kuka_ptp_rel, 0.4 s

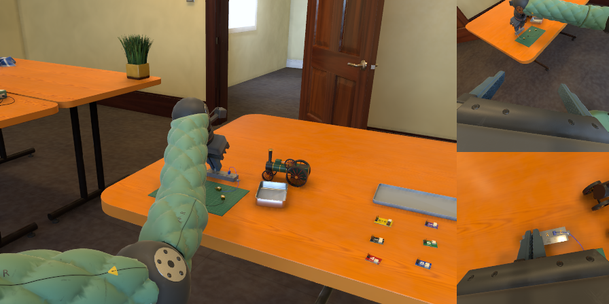R joints 65 12 -51 62 -146 73 30, 1100 -38 29, 57 7 -82, 12 -99 0, 4. L joints 31 55 -11 144 -113 79 0, 588 233 238, 63 -49 -60, -75 -58 -31, 110. Torso joints 506. Camera 264 -668 466, 76 54 -35, 58 -81 1

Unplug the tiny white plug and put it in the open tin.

R: PTP_REL {A1 0.14, A2 0.02, A3 0.05, A4 -0.05, A5 0.10, A6 0.08, A7 -0.09}
R: GRIP(0.0)
